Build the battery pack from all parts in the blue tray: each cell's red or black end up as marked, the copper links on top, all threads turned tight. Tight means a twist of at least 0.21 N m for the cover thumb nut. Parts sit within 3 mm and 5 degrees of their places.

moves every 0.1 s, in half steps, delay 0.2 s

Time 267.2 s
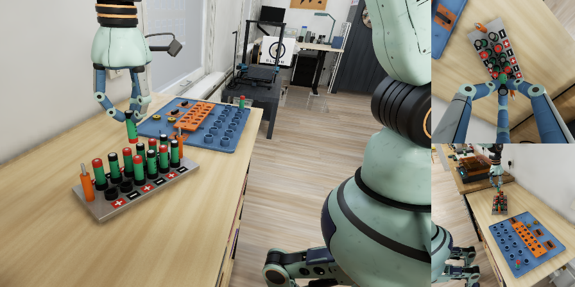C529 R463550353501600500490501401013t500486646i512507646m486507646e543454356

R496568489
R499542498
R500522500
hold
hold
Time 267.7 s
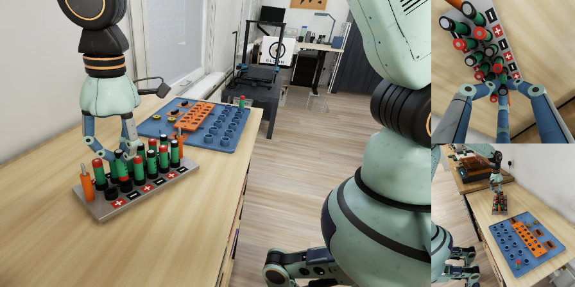C529 R461564349501600500490500401013t500486646i512507646m486507646e536459355

hold
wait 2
R502502499
R506506498
hold
R502504499
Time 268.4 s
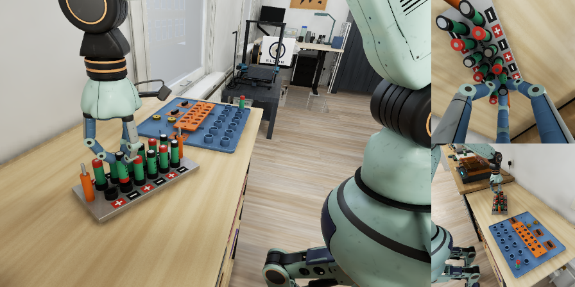C529 R462565349500600500490500401013t500486646i512507646m486507646e537459355

R500512500
R500520500
R500522500
R500520500
hold
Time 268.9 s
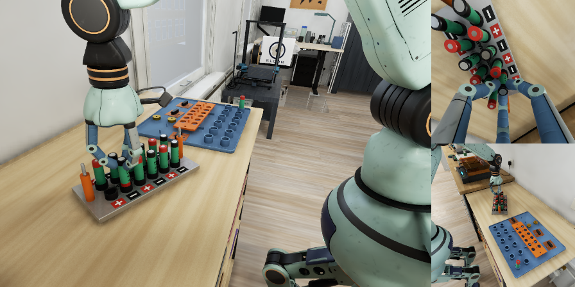C529 R462569348500600500490500401013t500486646i512507646m486507646e535460355

hold
R500502500
hold
Rt500509496i488493494m512494494
R500500500500496500500t500503499i496498498m504498498
Rt500499500i501500500m499500500
R500500500500496500500t500497500i503501500m497502500
